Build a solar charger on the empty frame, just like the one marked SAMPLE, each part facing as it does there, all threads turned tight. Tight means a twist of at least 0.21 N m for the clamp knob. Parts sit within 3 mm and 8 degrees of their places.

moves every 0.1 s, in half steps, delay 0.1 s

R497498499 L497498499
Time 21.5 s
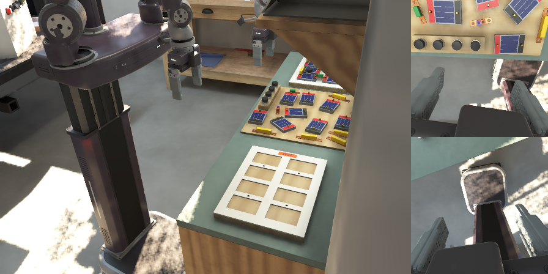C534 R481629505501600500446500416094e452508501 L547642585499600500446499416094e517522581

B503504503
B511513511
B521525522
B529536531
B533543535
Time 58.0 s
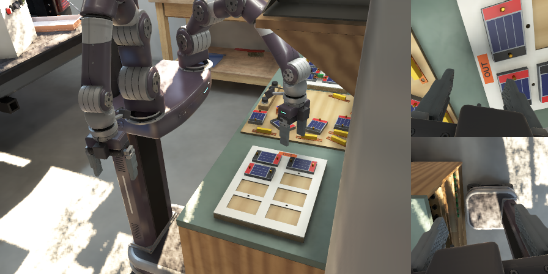C534 R431659447501600500403500524094e440545486 L563676504501600499420500440069e525574543

L607498587502562495500
L607500587502562495500
L607502587502562495500
L605504588504560494500
L606506585504558494500
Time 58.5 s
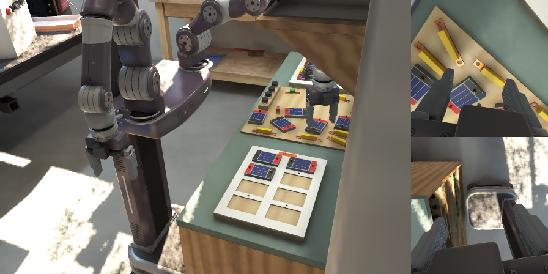C534 R431659447501600500403500524094e440545486 L591676525503600498400503492069e539578555

L600510582504554494500
L590512576504550494500
L574516561502544495500
L555520546503536496500
L535520529503526496500
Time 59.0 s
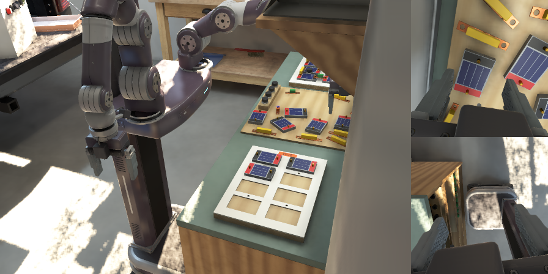C534 R431659447500600500403500524094e440545486 L613679543505600497407506536069e552589565

L519516515501516497500
L507510505
hold
hold
hold
hold
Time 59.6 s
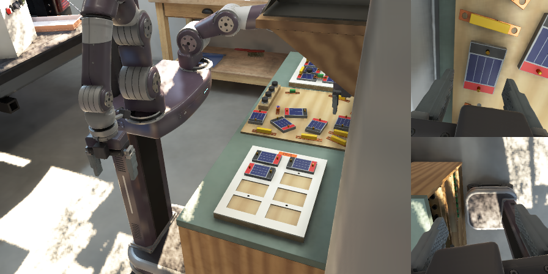C534 R431659447500600500403500524094e440545486 L617683546506600498411506545069e555595567

hold
L496498502
hold
L498498501
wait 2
L496516502501502502500
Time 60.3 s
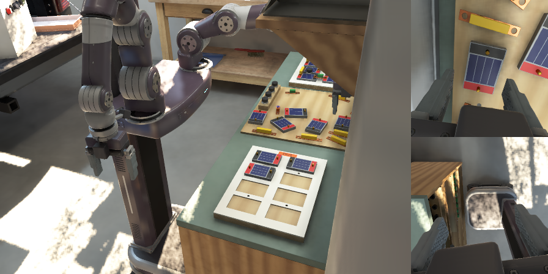C534 R431659447500600500403500524094e440545486 L617683546506600498411506545069e555595567

L494534501502502504500
L494542501502502504500
L496538502
L496528502
L498516501500500500471
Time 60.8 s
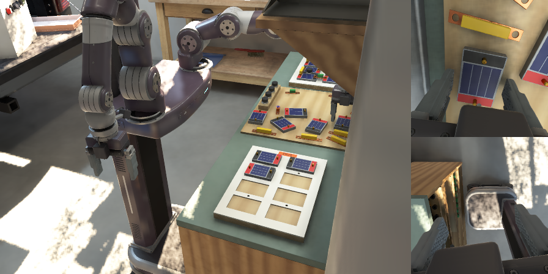C534 R431659447500600500403500524094e440545486 L616691546504600499411504546069e556601566

hold
hold
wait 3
L498490501
L498480501
L498464501501500497500
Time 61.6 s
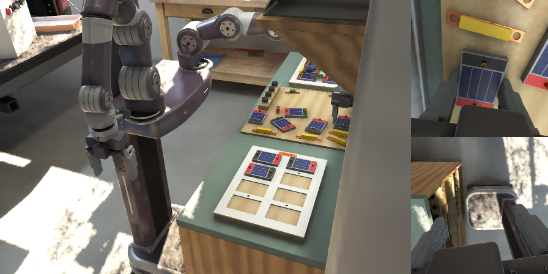C534 R431659447500600500403500524094e440545486 L616692546503600499411504546055e556602566

L496450500500498496500
L487440493499488498500
L474440484498474501500
L454456472499454503500
L440474461500438504500
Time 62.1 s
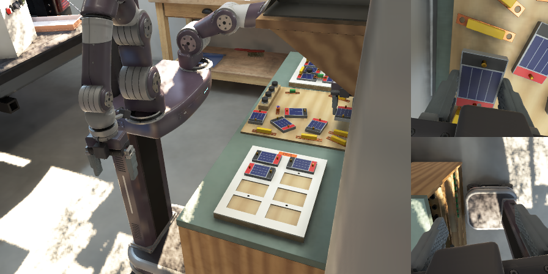C534 R431659447500600500403500524094e440545486 L614680544506600499408506538055e553591566

L433488456501424506500
L432492454500416504500
L433496456499410503500
L431498456498408501500
L435500459500408500500
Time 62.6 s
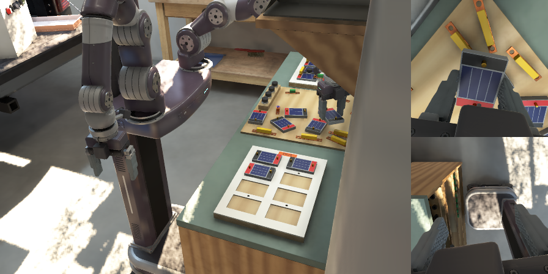C534 R431659447500600500403500524094e440545486 L598677533503600502404504471055e544582559

L441500463500414500500
L452500468500422500500
L463500476500434500500
L472502485500454500500
L483500493498474501500
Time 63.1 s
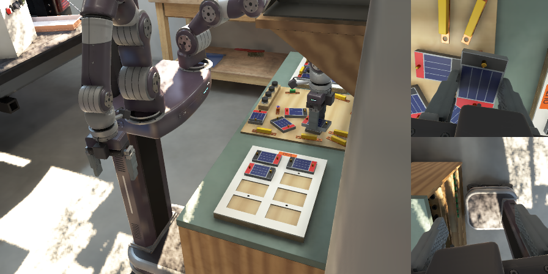C534 R431659447500600500403500524094e440545486 L584677524502600505448505415055e537578553

hold
L498498501
hold
hold
hold
B500493500
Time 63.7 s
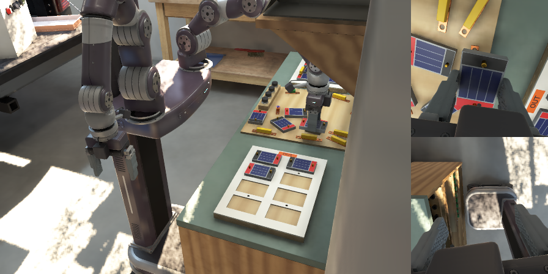C534 R431659447500600500403500524094e440545486 L582677522501600505458505409055e537578553

B500481500
B500468500
B500456500
B500446500
R496500497500500500500 B499439500
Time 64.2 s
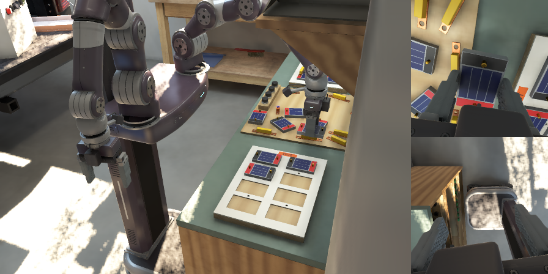C534 R427659437500600500403500524094e436545475 L577677512501600504458504409055e532578542

B499436500
B499436500
B500439500
B500444500
B500453500
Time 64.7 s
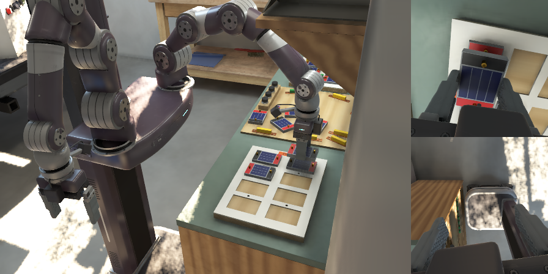C534 R413659407500600500403500524094e423545446 L564677482501600505458505409055e519578512

B500464500
B500477500
hold
hold
hold
